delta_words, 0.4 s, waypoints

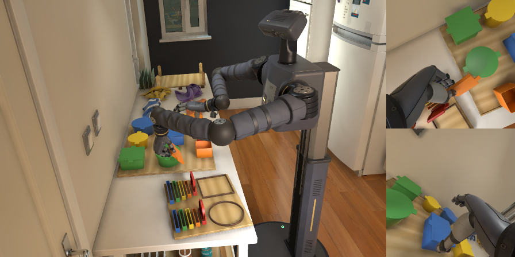R -81 713 1522, -53 81 23, -82 -57 10, 96, tips 15 -18 120, 21 111 121, 4 112 122, -12 112 118, -28 110 98. L -135 742 1254, 59 75 31, 77 -63 5, 0, tips 16 -41 124, 24 -53 125, 7 -52 125, -10 -42 56, -22 -41 51. Base. Camera 894, -2 45 89, 100 5 0

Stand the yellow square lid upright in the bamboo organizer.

R left 10 down 24 away 81 tipnear 10 cw 22 tipright 5t500500500i500500499m500500500r500500500l500500500 L right 19 down 22 near 115 tipnear 5 ccw 3 tipleft 5t506457473i494520490m498521486r500500500l501501500 B500500500
